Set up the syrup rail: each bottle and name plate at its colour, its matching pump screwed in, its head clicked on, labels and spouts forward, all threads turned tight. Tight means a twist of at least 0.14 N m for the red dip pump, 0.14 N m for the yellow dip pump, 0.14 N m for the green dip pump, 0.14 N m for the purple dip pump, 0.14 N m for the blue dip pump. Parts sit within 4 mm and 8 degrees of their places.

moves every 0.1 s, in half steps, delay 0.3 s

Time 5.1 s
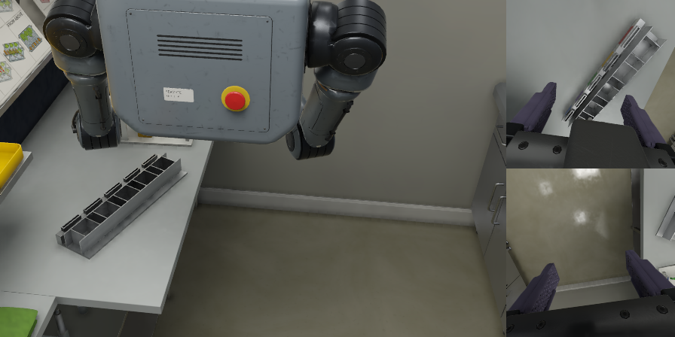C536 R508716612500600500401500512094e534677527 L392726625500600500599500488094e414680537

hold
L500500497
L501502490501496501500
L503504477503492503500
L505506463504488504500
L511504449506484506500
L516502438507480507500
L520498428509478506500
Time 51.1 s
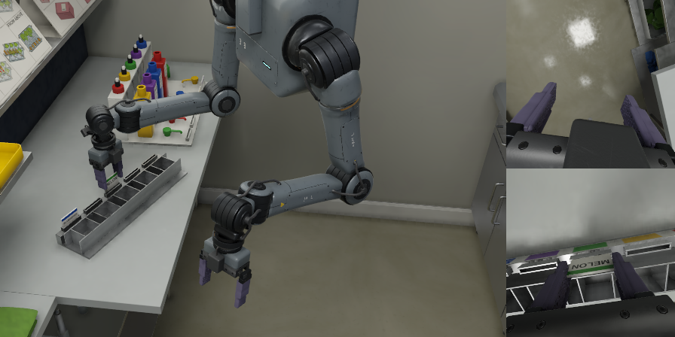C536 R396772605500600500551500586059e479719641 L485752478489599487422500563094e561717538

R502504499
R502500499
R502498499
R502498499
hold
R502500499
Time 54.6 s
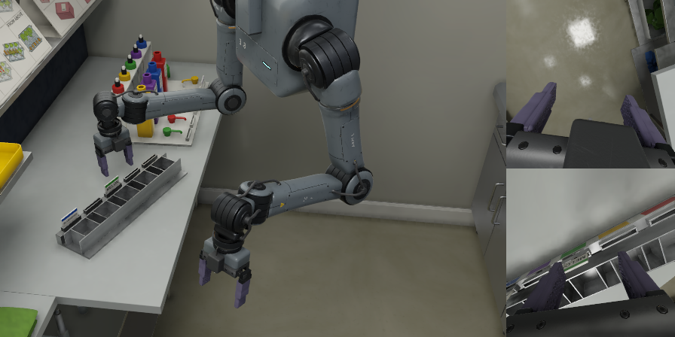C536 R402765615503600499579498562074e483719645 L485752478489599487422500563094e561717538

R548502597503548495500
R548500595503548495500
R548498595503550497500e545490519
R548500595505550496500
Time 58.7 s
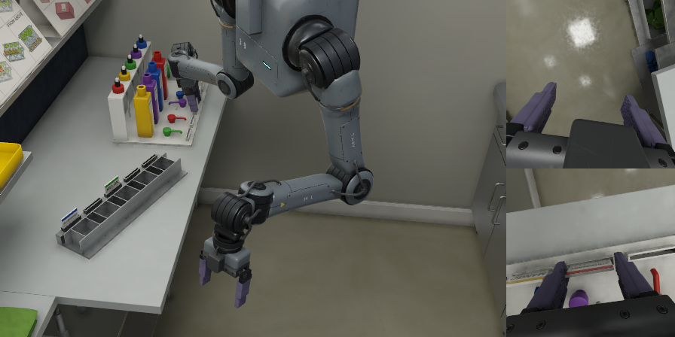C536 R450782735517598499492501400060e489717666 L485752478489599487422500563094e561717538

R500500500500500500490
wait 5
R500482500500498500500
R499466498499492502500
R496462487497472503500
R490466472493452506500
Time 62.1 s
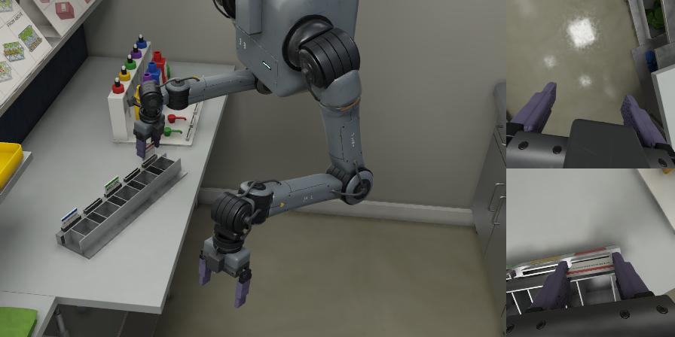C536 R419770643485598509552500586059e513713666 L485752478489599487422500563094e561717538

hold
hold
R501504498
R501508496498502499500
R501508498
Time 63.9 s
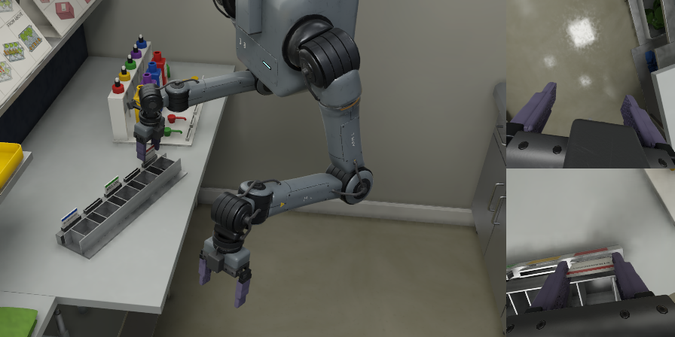C536 R419772643485599509552500585060e513713665 L485752478489599487422500563094e561717538

hold
R502514499501500504500
R502506499504500507500
R502502499
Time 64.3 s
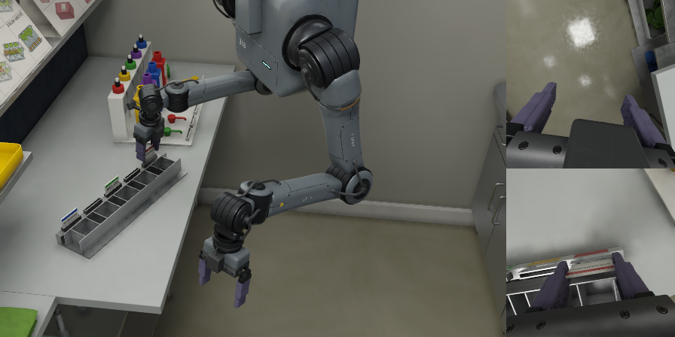C536 R418773643485598509552500585060e513713665 L485752478489599487422500563094e561717538

R502500499
hold
hold
R502502499
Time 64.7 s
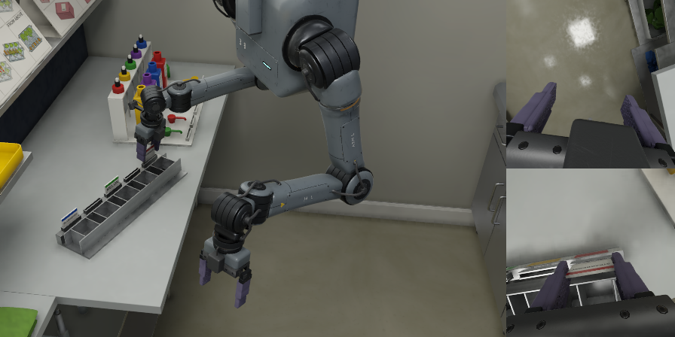C536 R419773643482598511552500586059e512712671 L485752478489599487422500563094e561717538

hold
R501502498
hold
R500502500
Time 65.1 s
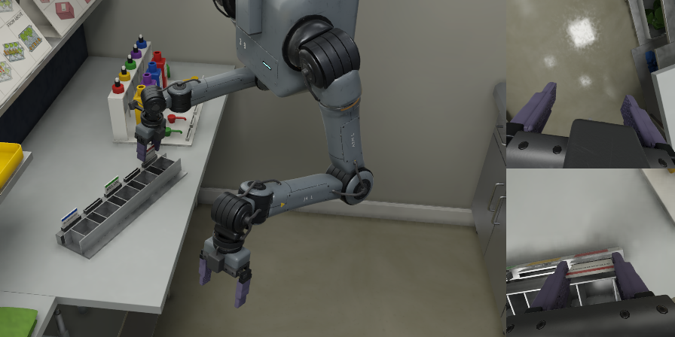C536 R419773642482598511552500585059e513712670 L485752478489599487422500563094e561717538

R500504500
R498506501
R498508501
R500510500
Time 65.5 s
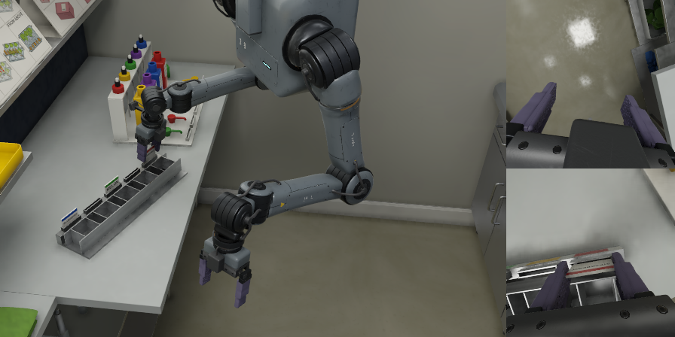C536 R419773642482598511552500586059e512712671 L485752478489599487422500563094e561717538

R500510500
R500508500
R500506500
R500504500
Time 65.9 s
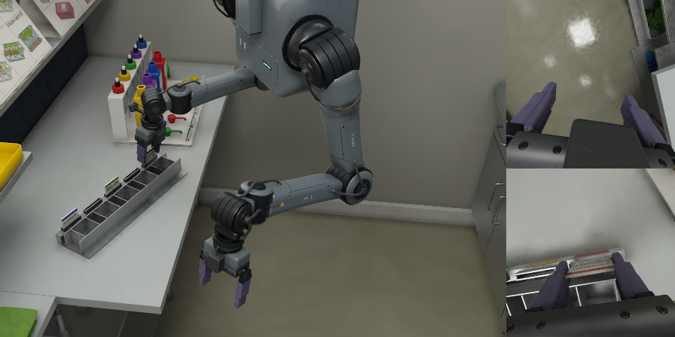C536 R419775642482598511552500585059e512712670 L485752478489599487422500563094e561717538

hold
hold
R500500500500500500515
hold
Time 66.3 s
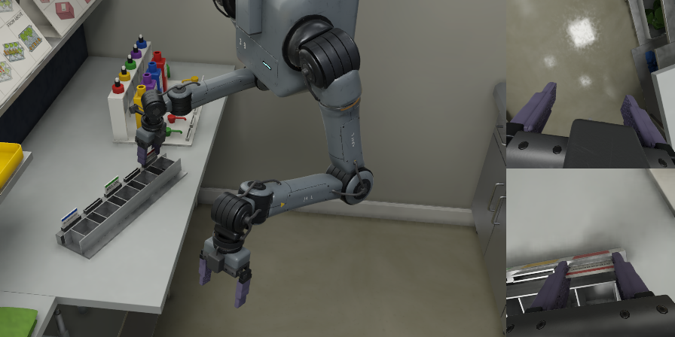C536 R419776642482598511552500585059e512712670 L485752478489599487422500563094e561717538

hold
hold
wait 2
R500490500
R500468500
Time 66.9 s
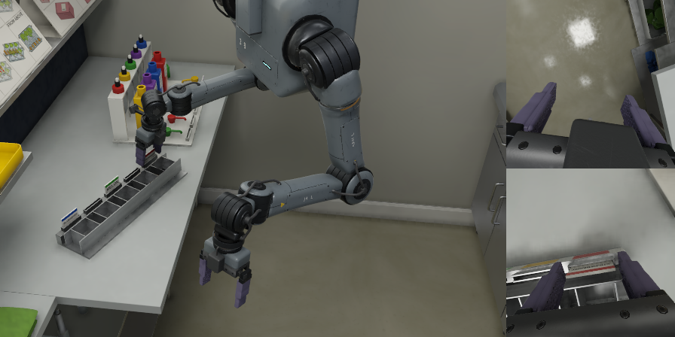C536 R419776642482598511552500585074e512712670 L485752478489599487422500563094e561717538

R502458508498512501500
R505460517494532500500
R513468538489550497503
R519476567487562497500
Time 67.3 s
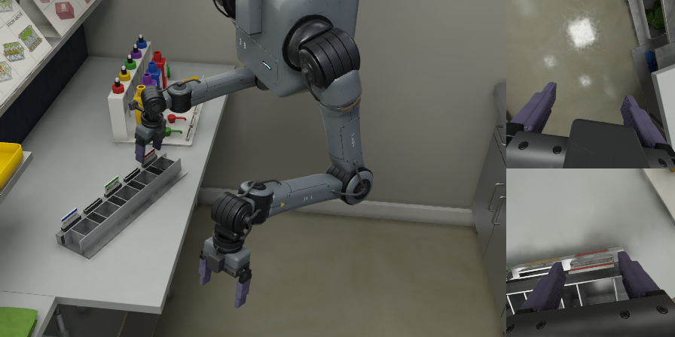C536 R419772643482598511553501585074e512712671 L485752478489599487422500563094e561717538

R526486590489564497500
R527494603491562496500e512504424
R528498606493560496503e493508438
R530500606495558495500e478510460
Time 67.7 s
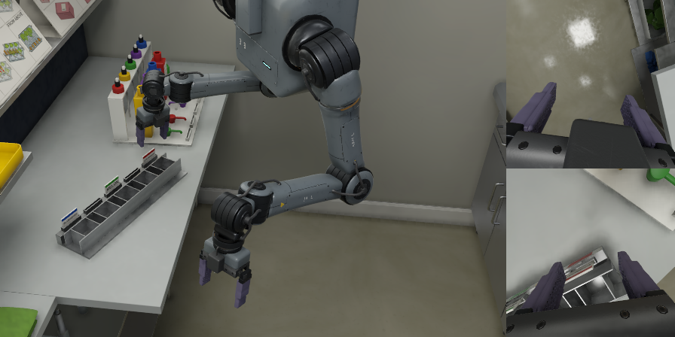C536 R422765654487599508582506558074e518712660 L485752478489598487422500563094e561717538

R530500606495560495500e470512482
R528500606495562497500e462514496
R528502606496560495500e458514514
R529500608498562494500e459512530
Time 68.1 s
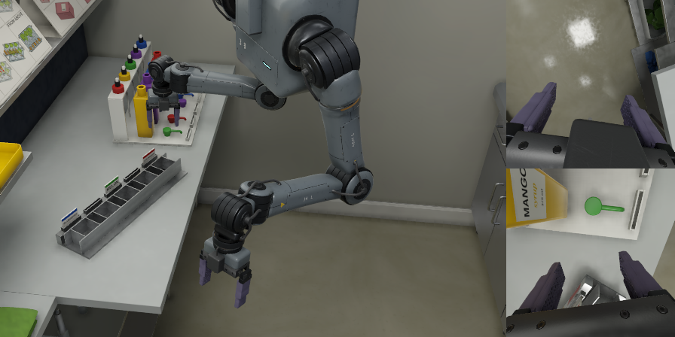C536 R429765677494600506599505515077e517714644 L485752478489598487422500563094e561717538

R529500610498564494500e459510539
R529502608498562494500e459506547
R527502604500560494500e462504556
R529502604502560491500
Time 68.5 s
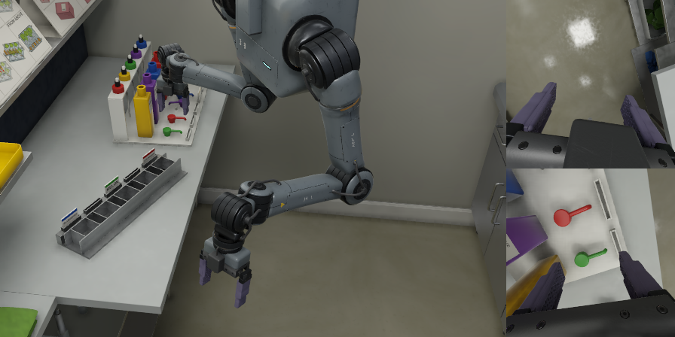C536 R435765700499600504595502468077e508717645 L485752478489599487422500563094e561717538

R530502606502560491500
R530500606502560493500
R529500604502558493500
R529500604504558493500
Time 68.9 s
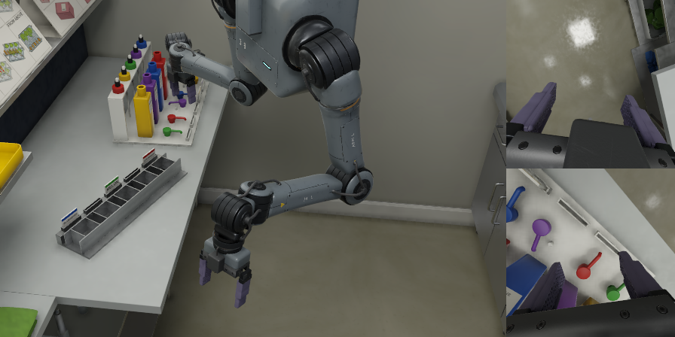C536 R442766723506600502570497428077e499718657 L486752478489599487422500563094e561717538

R527506596506562492500
R523514583508564492500
R516520558508554492500
R508520529505538495500
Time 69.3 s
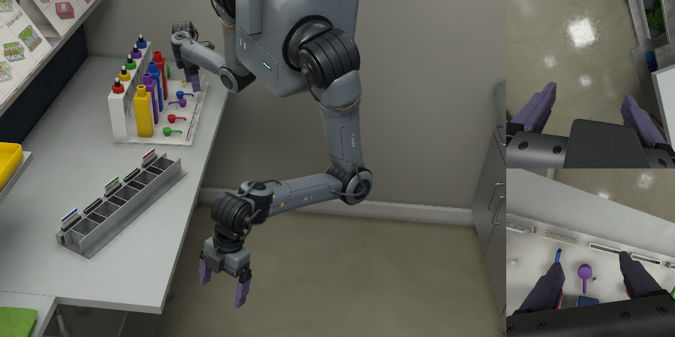C536 R449766746512599500531496405077e491715672 L486752478489599487422500563094e561717538

R505514509503524497500
hold
R500502500
hold
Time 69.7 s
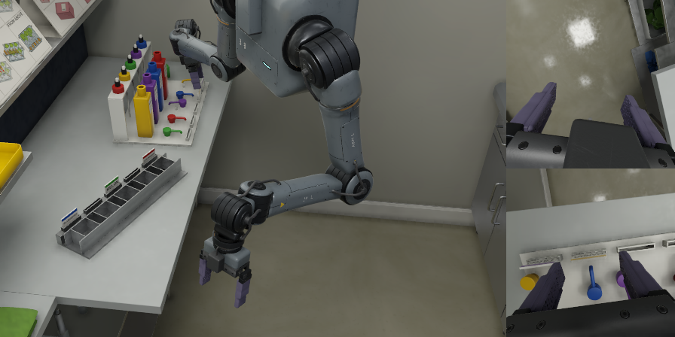C536 R452770757517599498494499400077e483711682 L485752478489599487422500563094e561717538

hold
R501522502
R502542506
R499546502
R498540501
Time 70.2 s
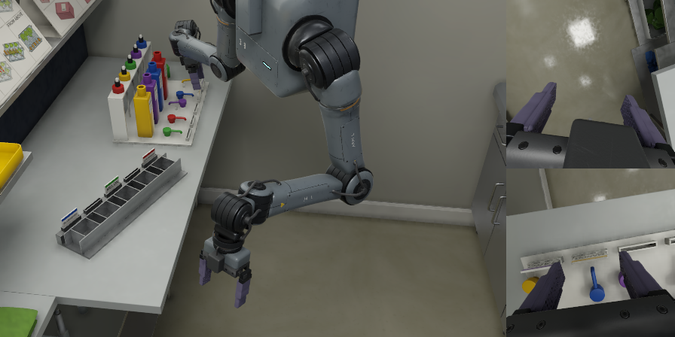C536 R452771757517599499492500400077e482711682 L485752478489599487422500563094e561717538

R500530500e479498498
R500520500e484496501
hold
hold
